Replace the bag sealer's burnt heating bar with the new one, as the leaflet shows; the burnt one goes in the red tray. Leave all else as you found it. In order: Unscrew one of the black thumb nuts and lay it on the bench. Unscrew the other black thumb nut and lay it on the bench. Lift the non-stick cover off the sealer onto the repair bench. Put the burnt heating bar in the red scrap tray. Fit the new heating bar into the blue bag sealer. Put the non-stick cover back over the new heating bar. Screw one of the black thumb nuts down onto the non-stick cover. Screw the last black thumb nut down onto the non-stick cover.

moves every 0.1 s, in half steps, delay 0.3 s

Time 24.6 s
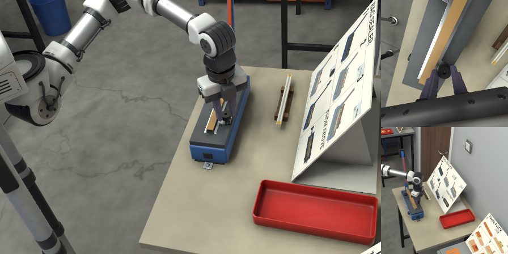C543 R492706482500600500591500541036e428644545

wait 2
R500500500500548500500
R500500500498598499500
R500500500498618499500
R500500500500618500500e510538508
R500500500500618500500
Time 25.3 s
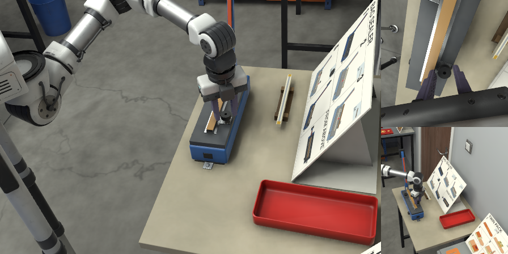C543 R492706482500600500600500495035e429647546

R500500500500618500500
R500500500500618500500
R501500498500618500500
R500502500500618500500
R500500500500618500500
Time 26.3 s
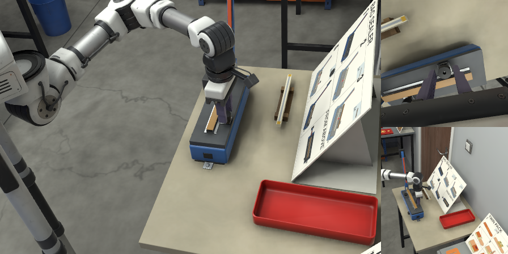C543 R492706482500600500435500424035e433662548

R500500500500618500500
R500500500500618500500e496486501
R500502500499610502485
R500500500499568502500
R500500500500516500500
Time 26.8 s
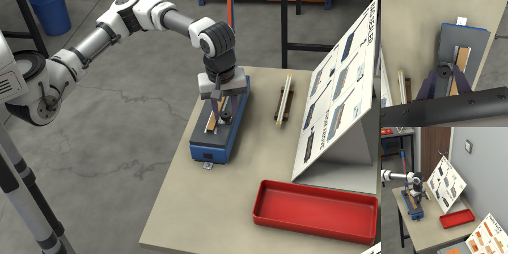C543 R492706482500600500403500524035e433662548

R500500500501454498500
R500500500500406500500
R500500500500386500500
R500500500501382498500
R500500500501382498492
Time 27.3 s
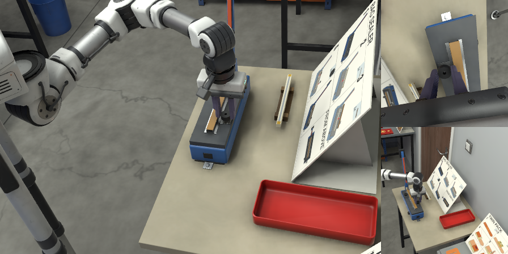C543 R492706482500600500400500508026e432660548

R500500500500382500500
R500500500501382498500
R500500500501382498500
R500500500501382498500
R500500500501382498500e494474494
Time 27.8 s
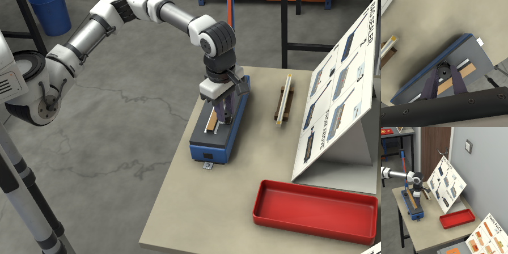C543 R492706482500600500458500409026e430652547

R500500500500382500500e501496498
R500500500502382501500
R500500500502382501500e503502499
R500500500503382499500e502506501
R500500500502382501500e499494497
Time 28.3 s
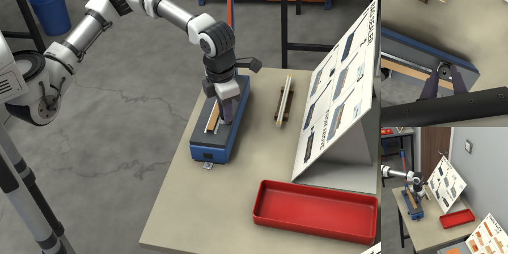C543 R492706482500600500563500422026e429646546

R500500500500382500500e503502499
R500500500500382500500
R500500500500390500510e496480494
R500500500502430501500
hold
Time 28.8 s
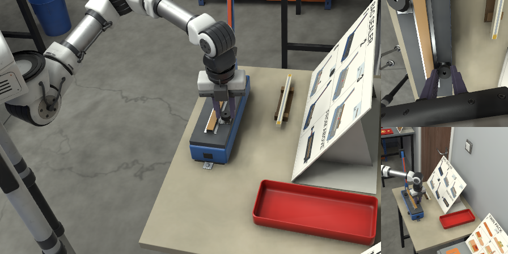C543 R492706482500600500598500521026e429646546

R500500500500496500500
hold
hold
hold
hold
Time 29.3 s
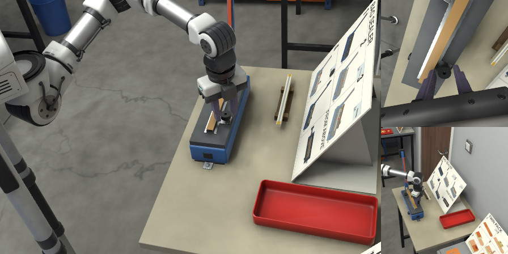C543 R492706482500600500591500541036e428644545

R500500500500550500500
R500500500500600500500
R500500500500616500500
R500500500500618500500e510538508
R500500500500618500500
R500502500499618502500
R500502500499618502500
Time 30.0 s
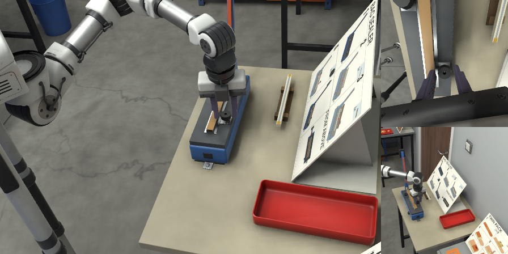C543 R492706482500600500593500463036e430651547

R500500500500618500500
R500500500500618500500
R500500500500618500500
R501500498500618500500e508532501
R500500500499618502500
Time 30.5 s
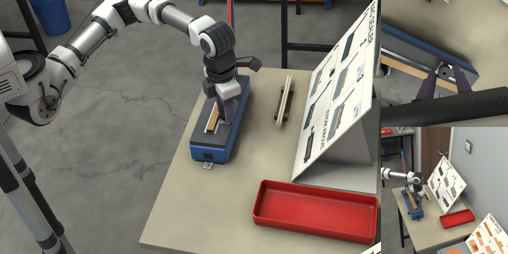C543 R492706482500600500507500400036e432658548

R500500500499618502500e500500500
R500500500500618500500e496484501
R500500500500618500500
R500502500499618502500
R500502500499618502500e498492499
